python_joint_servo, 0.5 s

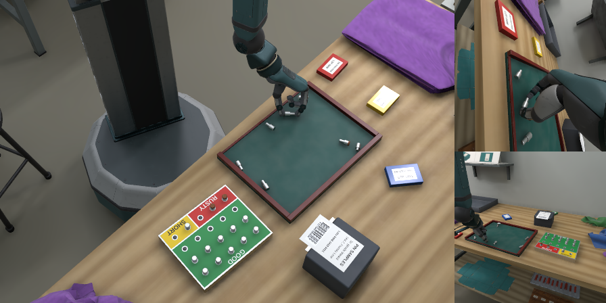R joints -38 75 106 -43 -32, 455 305 23, 32 -15 -94, 45 89 1, 13, tips 14 27 124, 15 67 125, 7 44 73. Torso joints 840. Camera 1164 -145 1133, -50 19 -84, 38 93 -1
arm.servo_j([-0.667, 1.302, 1.852, -0.743, -0.553])
arm.gripper.move(0.013)
arm.move_thumb(0.014, 0.027, 0.124)
arm.move_index(0.015, 0.067, 0.125)
arm.move_middle(0.007, 0.044, 0.073)
torso.move(0.840)

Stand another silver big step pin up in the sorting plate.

arm.servo_j([-0.602, 1.294, 1.824, -0.642, 0.244])
arm.gripper.move(0.011)
arm.move_thumb(0.015, 0.029, 0.124)
arm.move_index(0.015, 0.065, 0.125)
arm.move_middle(0.007, 0.044, 0.072)
